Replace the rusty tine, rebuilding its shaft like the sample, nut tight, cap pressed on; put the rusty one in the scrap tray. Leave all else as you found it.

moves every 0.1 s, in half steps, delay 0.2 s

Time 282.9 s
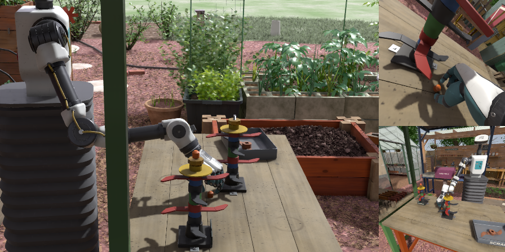C518 R519689668499600500597501475019t515523624i515570625m506544575r490540566l478539560e416646683

R497502503t500505500i500496500
R499500501t500504500i500496500
Rt500504500i500496500
R499494501t500504500i500496500
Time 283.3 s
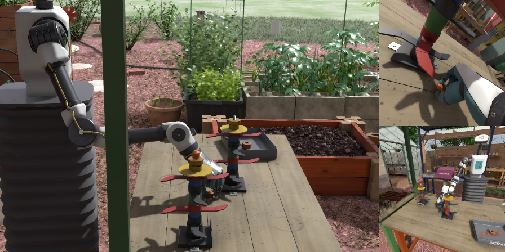C518 R519691668500600500597500475009t515531625i515566625m507544574r490540566l478539560e416646684

Rt500502500i501495500
R499496501t500504499i500497499m500500499l500500499
Rt501508497i501493497m500500497r500500497l501500497
Rt501511496i501491497
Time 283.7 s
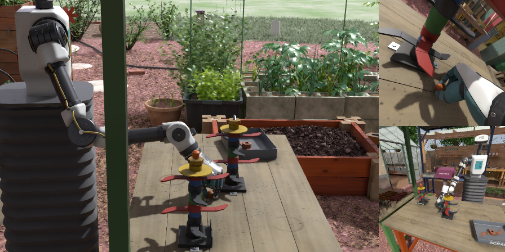C518 R519691668500600500597500475006t515532625i515563626m507544574r490540566l478539560e416646683

Rt501510497m500500497r500500497l501501497
Rm500500497r500500497l501500497
Ri502490497m500500497l501500498
Rm500500497r500500497l500500498
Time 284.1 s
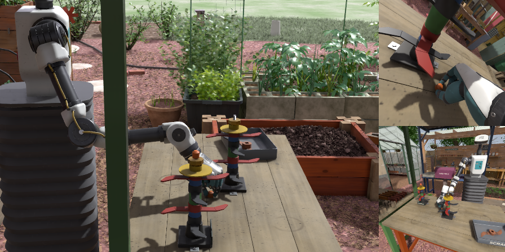C518 R519691668500600500597500475004t515534624i515563625m507544571r490540563l479540557e416646684

hold
R499498501m500500497r500501497l500500498
hold
Rm500500497r500501497l500501498
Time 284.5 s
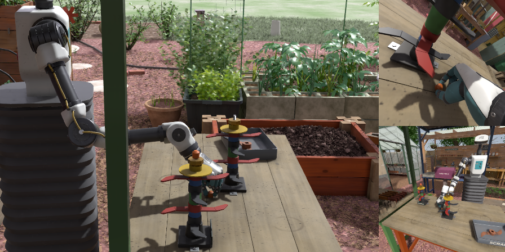C518 R519691668500600500597500475004t515534624i516563625m507544568r490540560l479540554e416646684

hold
Rm500501497r500501498
hold
R500484503r499501499l500501499
R500464503
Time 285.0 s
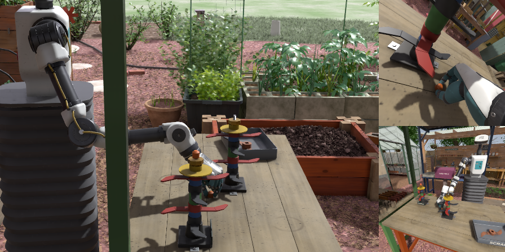C518 R519691668500600500597500475005t515534624i516563625m507544564r490541557l478540552e416646684

R503436506
R504412510500502500500
R508396514500504500500
R513390519500506500500
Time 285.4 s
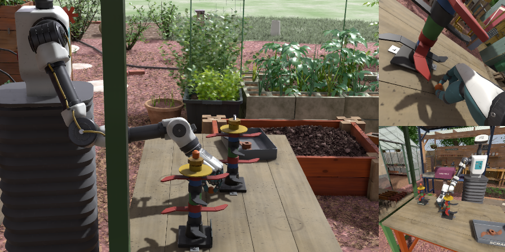C518 R519686668500600500597500475005t515534624i516563625m507545563r490542556l478541551e416646682

R517384523500506500500
R517384523499506501500
R515384524499508501500
R515384524500508500500
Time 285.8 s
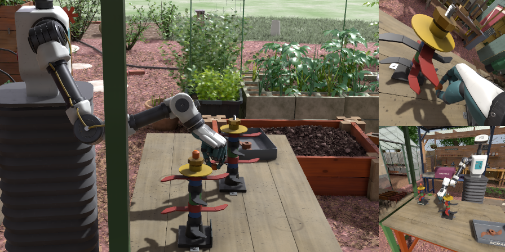C518 R522665671500600500596500471005t515534624i516563625m507545563r490542556l478541551e422642682

R515386524500508500500
R517384523500506500500
R521390530500508500500
R531400540500512500500
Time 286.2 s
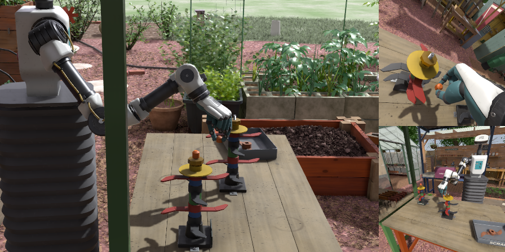C518 R525644675500600500594500466005t515534624i516563625m507545563r490542556l478541551e434636687

R540428556500516500500
R547460563500520500500
R542490557499518501500
R526504539499512501500
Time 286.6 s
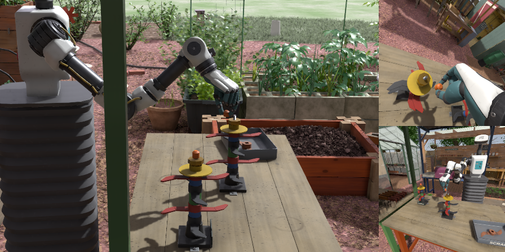C518 R531625682500600500591500459005t515534624i516563625m507545563r490542556l478541551e447626699

R513508519499506499500
Rt502510497r500501500
hold
hold
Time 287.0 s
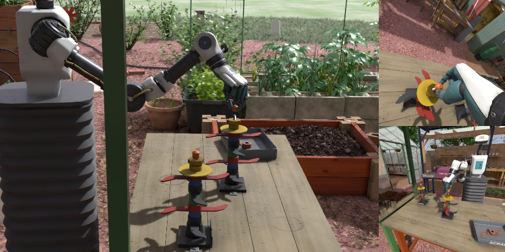C518 R538625690499600500587501451005t515534624i516563625m507545563r490542556l478541551e452622709

hold
hold
hold
R496498501
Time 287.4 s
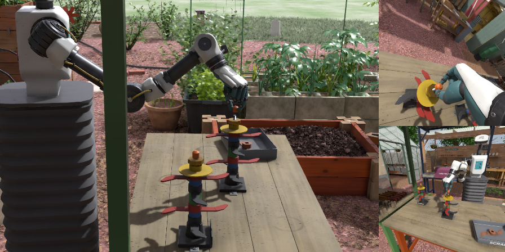C518 R538625690500600499587500451005t516534624i516563625m507545563r490543556l478541551e452622709

R494502500
R494506500
R494508500
R496506501
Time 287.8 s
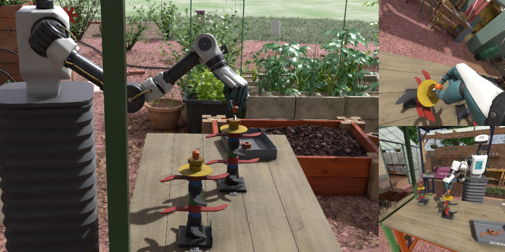C518 R538626690500600499587500451005t516534624i516563625m507545563r490543556l478541551e451623709

R497506500
R497504500
R496504501
R497502503
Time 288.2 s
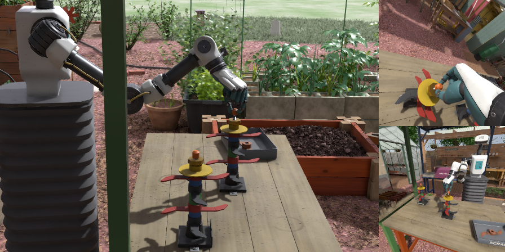C518 R538628690500600499587500451005t516534624i516563625m507545563r490543556l478541551e451624709

R497504503
R497506503
R497508503
hold
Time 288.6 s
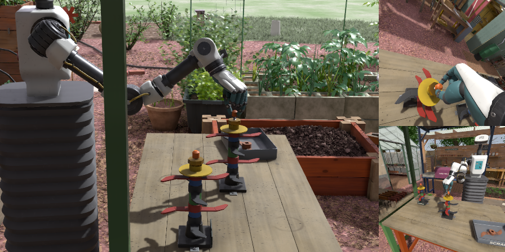C518 R538629690500600499587500451005t516534624i516563625m507545563r490543556l478541551e450625709

R497502503
R497496503
hold
hold
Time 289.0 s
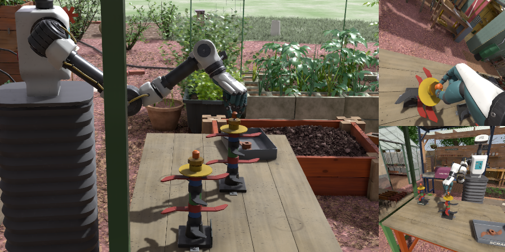C518 R538631690500600499587500451005t516534624i516563625m507545563r490543556l478541551e449625709

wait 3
Rt501507498i501493498
Rt500503499i500497499
Rt500499500i500501500
Rt500497500i500503500
Rt500495500i500505500
Rt500492500i500506500m500499505r500499502l501498502
R499496501i500503500m500498507r500498506l501498505
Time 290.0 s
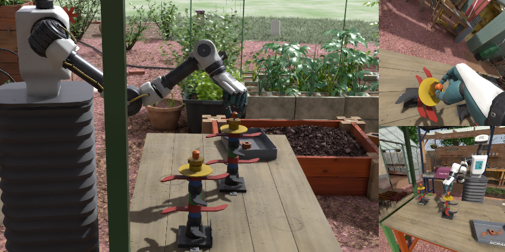C518 R538630690500600499587500451008t516532624i516565625m507545563r490543556l478541551e450625709

Rm500498508r500499504l500499504
Rm499500506r500499503l500499503
Ri499500500m499501504r500500502l500500502
Rm500500502
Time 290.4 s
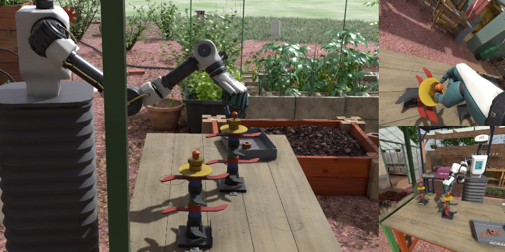C518 R538631690500600499587500451016t515525624i516569625m507543570r490541561l478540555e450625709

R497496503m500500502r500500502l501500502
Rr500500502
Rr500500502l501500502
Rr500500502
hold
R496496501l500500501
Rr500499501
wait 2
R497478503
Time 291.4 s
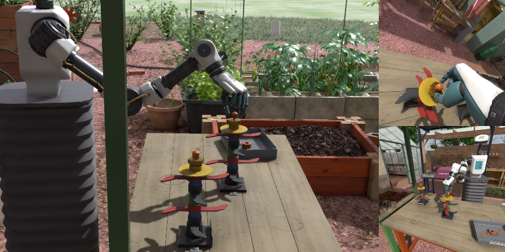C518 R538630690500600499587500451017t515524624i515570625m506543574r490540566l479539560e450625709

R494464503
R481462510
R467480518
R467494518
R479504512
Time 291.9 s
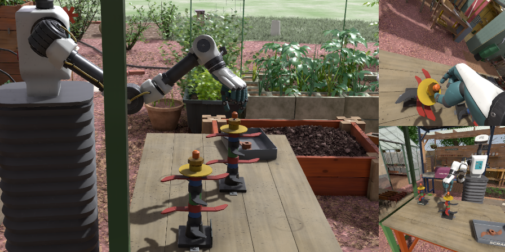C518 R537626690500600499587500451017t515524624i515570625m506543574r490540566l479539560e451624709

R490512507
R497516503
R497524503
R497528503
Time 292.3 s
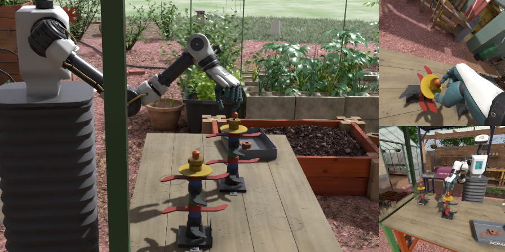C518 R532626693501600499587499451017t515524624i515570625m506543574r490540566l479539560e448627710

R497530503
Ri501500501
hold
Ri501500502
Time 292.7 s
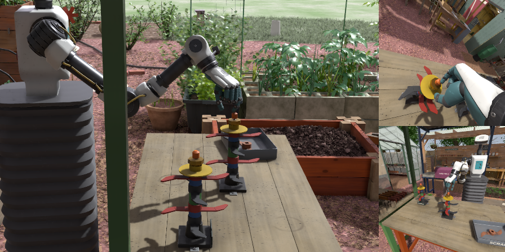C518 R532627692503600499587497451017t515524624i515569624m506543574r490540566l479539560e448628710

Ri500500502
R499518504
R499504504
R506494500
R518490493
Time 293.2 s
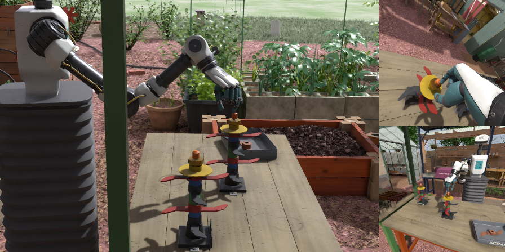C518 R532626692503600499587496451017t515524624i515569626m506543574r490540566l479539560e448628710

R527494490
R524502490i500501499
R514514495i500500499
R506522497
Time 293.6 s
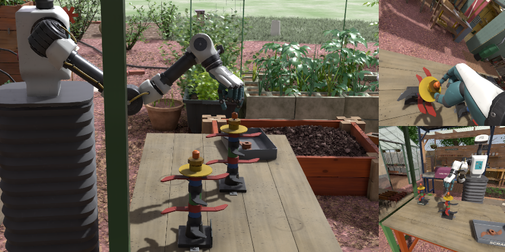C518 R536626691500600499587500451017t515524624i515569626m506543574r490540566l479539560e450624710

R500524500t500504500i500494500
Ri500495500
R497502503t500504500i500495500
R497500503t499504500i500494500
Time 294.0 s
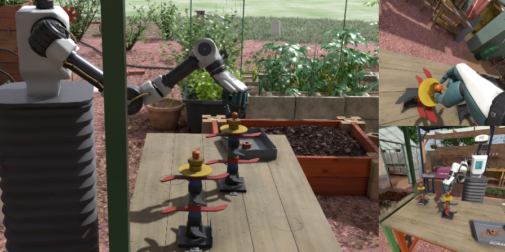C518 R538630690499600499587500451016t516525624i515568626m506543574r490540566l479539560e450625709

hold
Rt500504500i500498499
Rt500504500i500500499
Rt500499500i500497499
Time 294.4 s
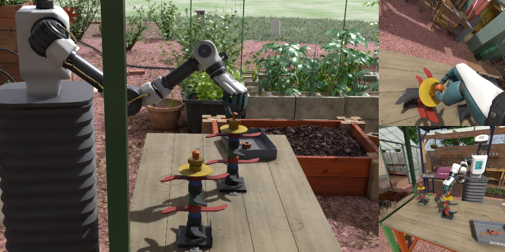C518 R538631690500600499587500451007t515530624i515562626m506543574r490540566l479539560e450625709

Rt500503499i501492499m500500499r500500499l500500499
Rt501507498i502488497m500500497r500500497l501500497
Rt501509497i502487496
Rm500500497r500500497l501501497
Rm500500497r500500497l501500497
Ri502489497m500500497l500500498
R494494503m500500497r500500497l500500498
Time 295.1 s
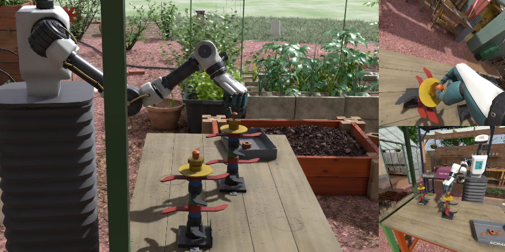C518 R538631690500600499587500451005t515532624i516560626m506544572r490540563l479539557e449625709

R494492503m500500497r500501497l500500498
R497490503
R497490503t501508498m500500497r500501498l500501498
hold
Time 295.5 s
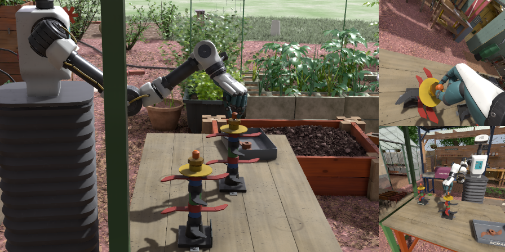C518 R538631690500600499587500451005t515532624i516561626m506544568r490540559l479540554e449625709

Rm500500497r500501498
hold
Rm500501498r500501499l500501499
hold
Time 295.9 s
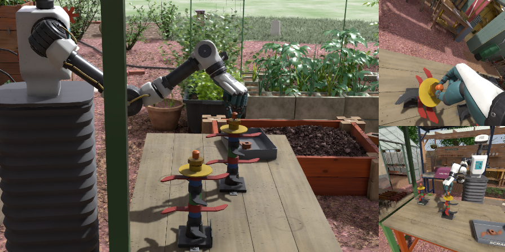C518 R538631690500600499587500451005t515532624i516561626m506544564r490541557l478541552e450625709

Rt500504499i500494498
Rt500500499i500499500m500499501l500499501
R496496501t500498500i500502500
R496498501t500496500i500504500
Rt500489500i500511499m500500502r500499502l500500502
Rt500492501i500512499m500500502r500497503l501498503
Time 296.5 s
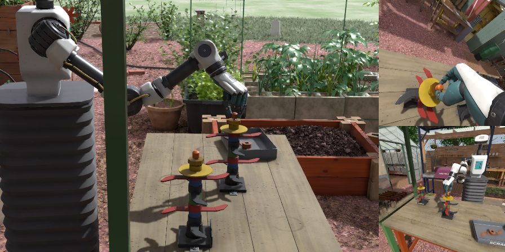C518 R538631690500600499587500451007t515531624i516562626m506544564r490542556l478541552e450625709

Ri499507499m500500507r500499506l501499505
Ri499501500m500499507
Rm500500506r500499503l500500503
R497494503m500500504r500500502
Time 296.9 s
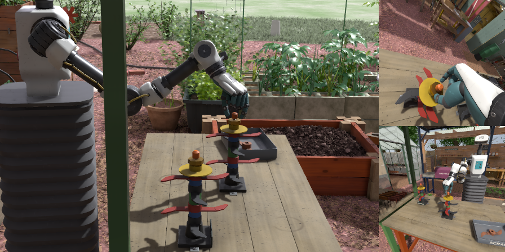C518 R538631690500600499587500451022t515522624i515574625m506544567r490540560l478539555e450625709

R497478503i500499500r500500502l500500502
R494460500t500495500i500504500r500500502
R487448484506500497500t500488500i500512500r500500502
R478452466513500493500i500511500
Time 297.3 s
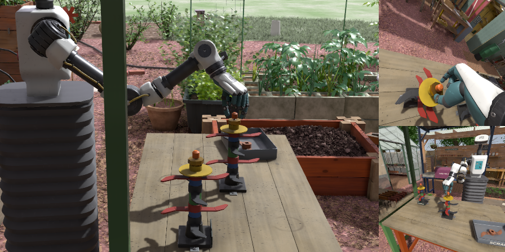C518 R538630690500600499587500451021t515522625i515573626m507543574r491540564l478539558e450625709

R467462443520500489500
R458472429526500486500
R456476423527500485500
R456478429526500486500
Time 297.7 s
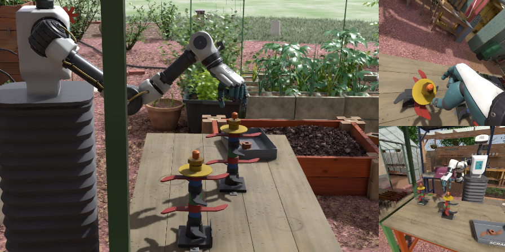C518 R535622684504600507587500451038t515511625i515584626m507543574r491540566l478539559e450624700

R462482444520500489500
R474486461517500492500
R486490483
hold
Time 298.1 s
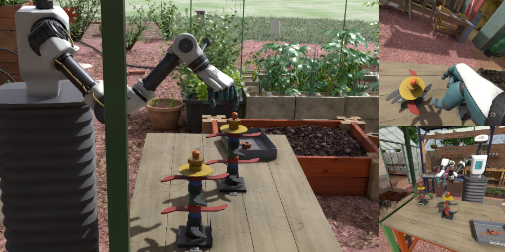C518 R527618670513597522587500451039t515510625i515584626m507543574r491540566l478539559e439625675

hold
hold
hold
hold
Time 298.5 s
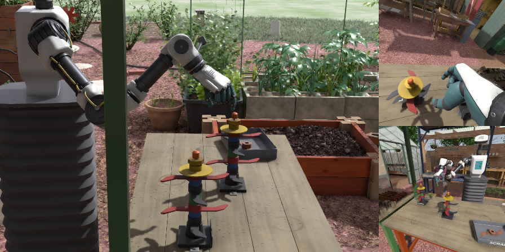C518 R526617668515595527587500451039t515510625i515584626m507543574r491540566l478539559e435624668

hold
hold
hold
hold
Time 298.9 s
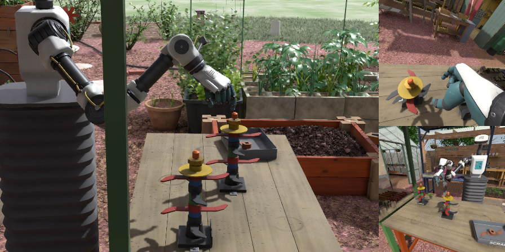C518 R526618668515595527587500451039t515510625i515584626m507543574r491540566l478539559e435623668

hold
hold
hold
hold
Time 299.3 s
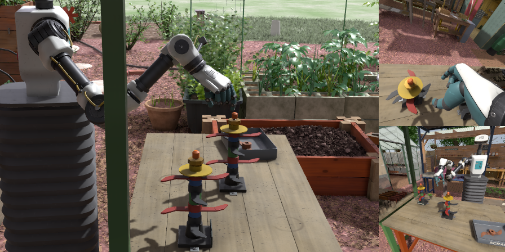C518 R526618668515595527587500451039t515510625i515584626m507543574r491540566l478539559e435624668

hold
hold
hold
hold
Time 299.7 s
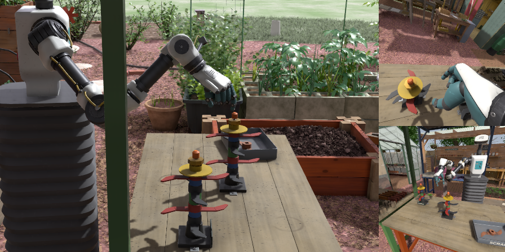C518 R526618668515595527587500451039t515510625i515584626m507543574r491540566l478539559e435624668

done
